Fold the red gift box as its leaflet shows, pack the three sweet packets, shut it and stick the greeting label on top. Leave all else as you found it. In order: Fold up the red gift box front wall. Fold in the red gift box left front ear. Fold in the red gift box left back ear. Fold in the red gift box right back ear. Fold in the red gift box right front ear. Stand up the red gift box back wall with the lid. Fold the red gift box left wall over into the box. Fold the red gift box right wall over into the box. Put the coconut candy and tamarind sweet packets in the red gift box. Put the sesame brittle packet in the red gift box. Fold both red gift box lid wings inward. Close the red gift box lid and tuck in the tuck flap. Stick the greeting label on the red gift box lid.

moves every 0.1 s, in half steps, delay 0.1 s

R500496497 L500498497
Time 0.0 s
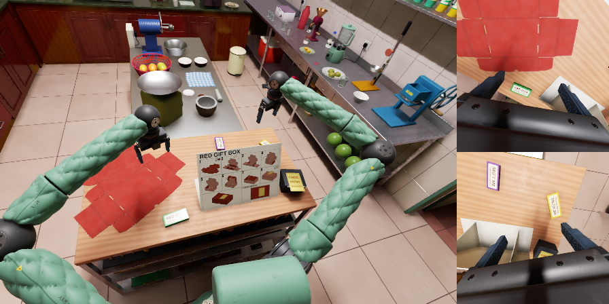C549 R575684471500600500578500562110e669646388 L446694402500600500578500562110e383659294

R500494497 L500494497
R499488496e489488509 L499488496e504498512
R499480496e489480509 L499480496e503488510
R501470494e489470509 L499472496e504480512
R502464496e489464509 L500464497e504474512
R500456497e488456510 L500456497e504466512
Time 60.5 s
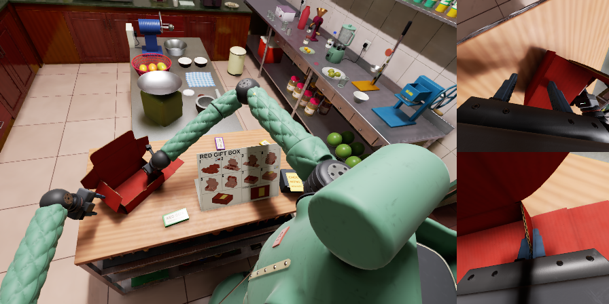C549 R426752425454583533559500581003e544641463 L392736362519588543534453581062e416671218

L519502536511516520500e500506526
L524502539507504515500
L527502543503498513495
L527506543491498515500
L522510539481498518490
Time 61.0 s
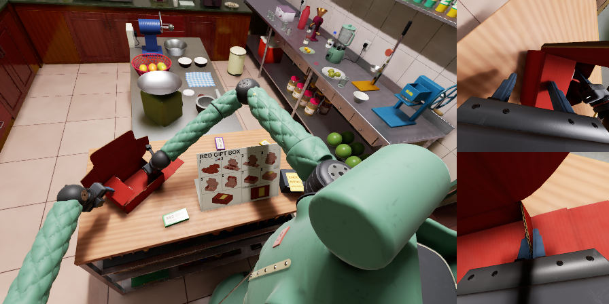C549 R426752425455583533559500581003e544641463 L397736372510587549554454570062e416672222

L516522529469498525500
L505532516460498533488e495460602
L500540503460498533500
L495542494467500526500
L495542491480500514500
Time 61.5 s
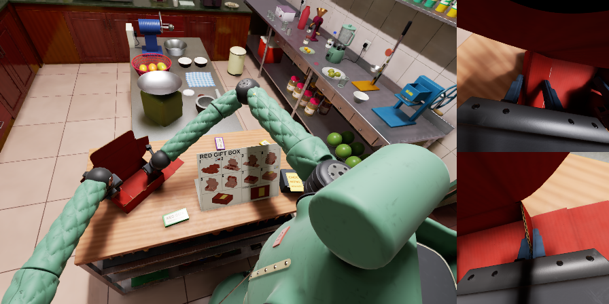C549 R426752425455583533559500581003e544641463 L399742379488597522561489579040e414663242

L498534494492498506496
L498530494498498501500
L499524496500500500464
L498512494
L502506496
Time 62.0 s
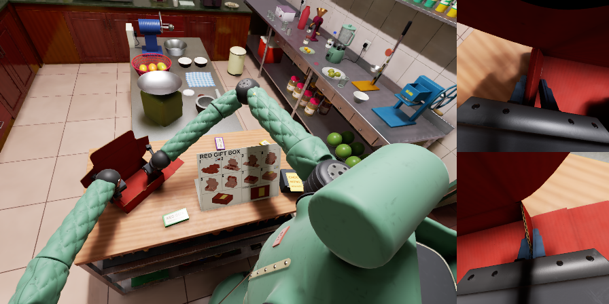C549 R426752426455583533559500580003e544641463 L398752377482597513560500580017e415666247

L501506494
L497504490e500500500
L496504488e500500497
L496504488
hold
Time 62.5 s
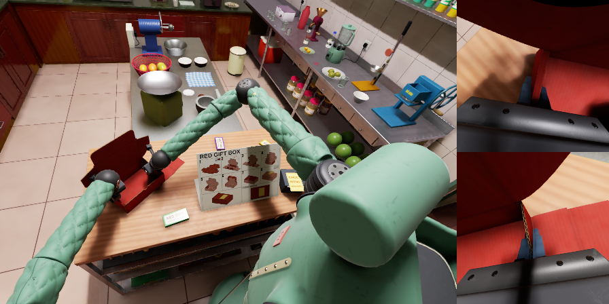C549 R426752426455583533560500580003e544641463 L397752376481597513559501581009e414665247

L497504490502504499510
L497502490502504499505
L494502489
L494500492505504503500
L493496498510504512500
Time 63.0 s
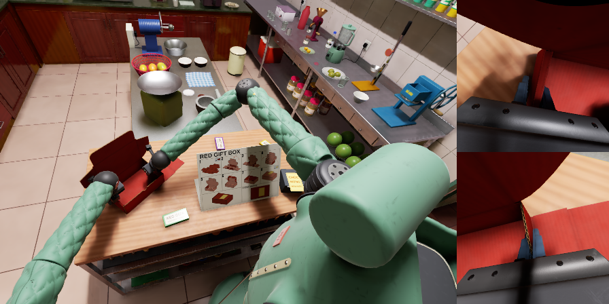C549 R426752425455583533559500581003e544641463 L396752375481597513559500580015e414665245

L488494502518502522500
L487494503524500529500
L488498502523502528500
R502516506 L492504499517502517500
R499506508 L495516497
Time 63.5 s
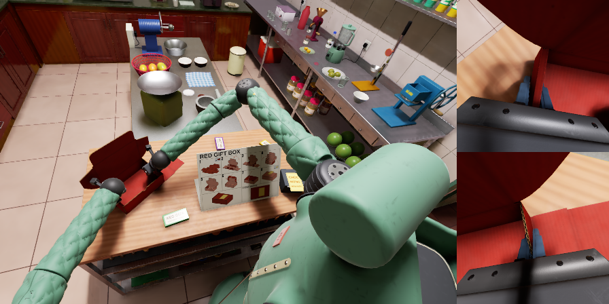C549 R426752425455583532559501581003e544641463 L394751376464589527560501580014e414667240

R498496510e488504494 L496526495504500505500e504514505
R496494511 L498532494
L498536494
L498536494
hold
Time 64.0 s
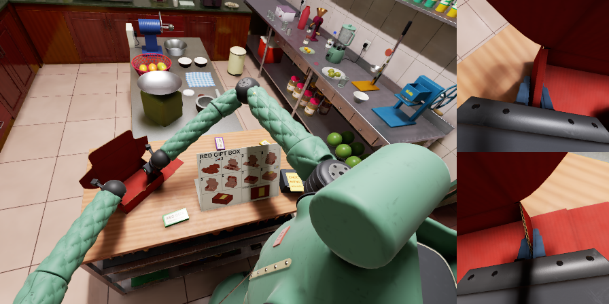C549 R425752425455583532558501582003e544640463 L394752377462588528560500580014e414667240

hold
R503508503 L495526497
R504518502 L496516498506502508505
R506520501 L497506500
L499498498505500509503
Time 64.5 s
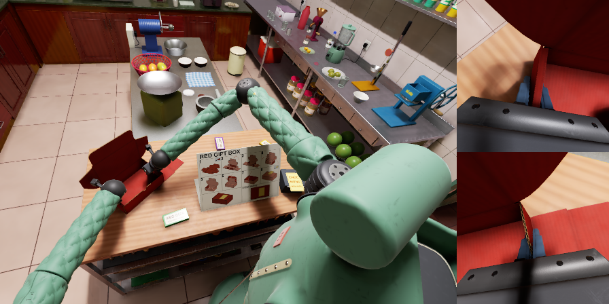C549 R425752425454583532558501582003e544640463 L394752377464589528561500580019e414667240

L503498500500500500500
L510500500492500491503
L514502499485500481500
L516504497480500475500e504496543
L513502497484500480500e503494536
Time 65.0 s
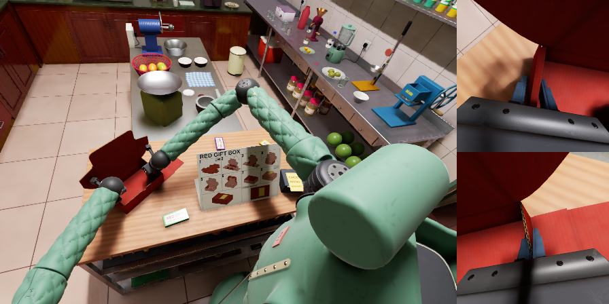C549 R425752425454583532558501581003e544640463 L396752377471593522561500580025e414666242

L509500498489500486475
hold
L503496497
hold
L506496501
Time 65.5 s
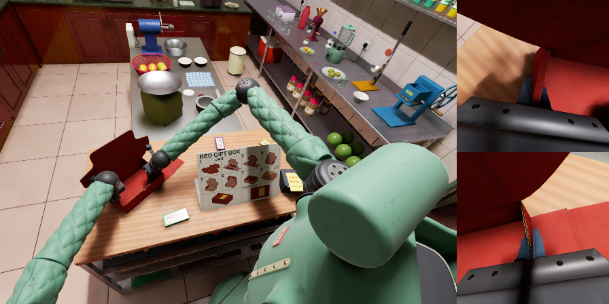C549 R426752426454583533559500581003e544640463 L397753376482597513560501580009e414665247

L502496496
L498494491
L497494490
L495494491
L495494491
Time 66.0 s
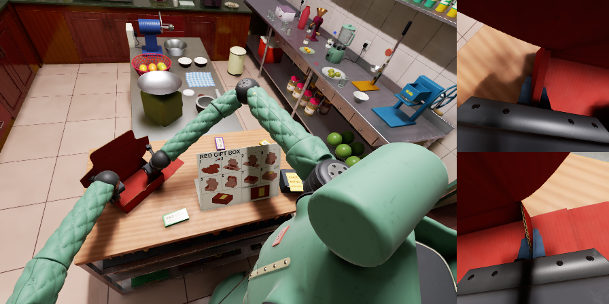C549 R426752425454583533559501581003e544640463 L397753376481597513559501581009e414665246

L497496493502504499510
L497496490503504497505
L495494491
L495494494505504503500
L493494498509502511500
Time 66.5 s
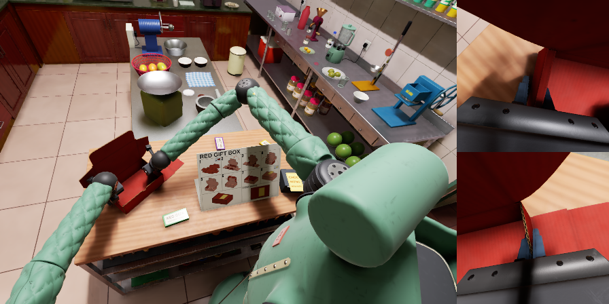C549 R426752425454583532558501581003e544640463 L396752374481597514560500580014e414665245

L493492501517502517500
L488492502523502525500
L490494500521500526500e501512479
L493496501518500522500e501512486
L494506499513502513500
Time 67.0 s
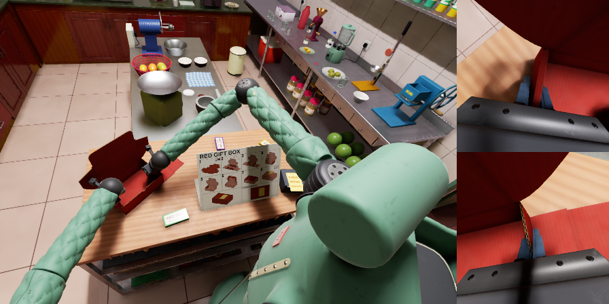C549 R426752425454583532558501581003e544640463 L394751376465590526560501580014e414666240

R505516509 L497518497
R500506513 L496528495
R497496515 L496534495
R494494515 L496540495
L496542495
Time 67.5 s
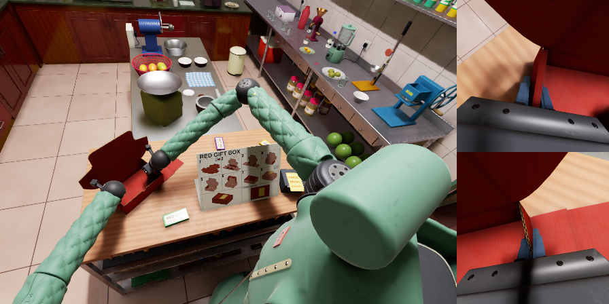C549 R425752425454583531558501582003e544640463 L394751376462588529560500580014e414667239

L496542495
hold
hold
hold
R503510507e488510494 L495530497
